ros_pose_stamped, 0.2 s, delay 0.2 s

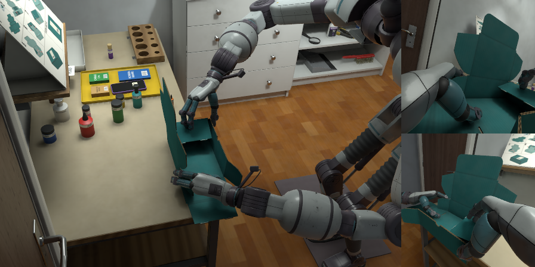R 707 -101 887, 12 46 -88, 91 29 28, 84, tips 22 6 153, 30 110 155, 6 111 154. L 794 103 830, 26 -81 -52, -90 -2 -43, 79, tips 33 -13 154, 30 -114 154, 6 -111 154. Base. Camera 1041 1091 1913, -20 -73 -66, -97 25 2
right_pose: {position: {x: 0.7069, y: -0.1013, z: 0.8867}, orientation: {x: -0.547, y: -0.800, z: -0.231, w: 0.083}}
right_gripper: {position: 0.0840}
right_thumb: {thumb_x: 0.0222, thumb_y: 0.0065, thumb_z: 0.1528}
right_index: {index_x: 0.0304, index_y: 0.1103, index_z: 0.1545}
right_middle: {middle_x: 0.0063, middle_y: 0.1115, middle_z: 0.1540}
left_pose: {position: {x: 0.7936, y: 0.1028, z: 0.8303}, orientation: {x: 0.549, y: -0.679, z: 0.455, w: 0.174}}
left_gripper: {position: 0.0790}
left_thumb: {thumb_x: 0.0334, thumb_y: -0.0129, thumb_z: 0.1535}
left_index: {index_x: 0.0295, index_y: -0.1139, index_z: 0.1544}
left_middle: {middle_x: 0.0060, middle_y: -0.1107, middle_z: 0.1544}
base: {forward: 0.0000, left: 0.0000, turn_left: 0.000}

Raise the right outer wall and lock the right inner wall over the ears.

right_pose: {position: {x: 0.7073, y: -0.1069, z: 0.8713}, orientation: {x: -0.500, y: -0.818, z: -0.174, w: 0.224}}
right_gripper: {position: 0.0809}
right_thumb: {thumb_x: 0.0220, thumb_y: 0.0083, thumb_z: 0.1538}
right_index: {index_x: 0.0310, index_y: 0.1101, index_z: 0.1545}
right_middle: {middle_x: 0.0058, middle_y: 0.1095, middle_z: 0.1544}
left_pose: {position: {x: 0.7936, y: 0.1008, z: 0.8207}, orientation: {x: 0.547, y: -0.683, z: 0.453, w: 0.168}}
left_gripper: {position: 0.0871}
left_thumb: {thumb_x: 0.0213, thumb_y: -0.0041, thumb_z: 0.1536}
left_index: {index_x: 0.0297, index_y: -0.1115, index_z: 0.1548}
left_middle: {middle_x: 0.0060, middle_y: -0.1109, middle_z: 0.1544}
base: {forward: 0.0001, left: 0.0000, turn_left: 0.000}
